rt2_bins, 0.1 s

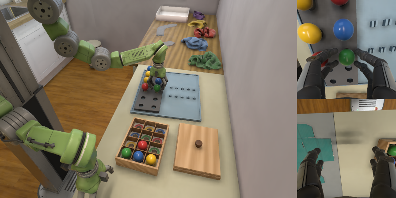R 459 -293 148, 0 0 -100, 0 100 0, 126, tips 18 -74 147, 18 74 147, -18 74 147, -18 -74 147. L 524 391 68, -1 0 -100, 100 -6 -1, 42, tips 18 29 147, 18 -29 147, -18 -29 147, -18 28 146. Base. Camera 679 -495 784, -17 72 -67, 97 23 0

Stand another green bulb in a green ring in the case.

0 128 128 128 128 128 128 0 128 128 128 128 128 128 128 128 128 128 128 128 128 128 127 128 128 128 191 128 127 128 128 129 128 128 129 128 128 127 128 128 128 128
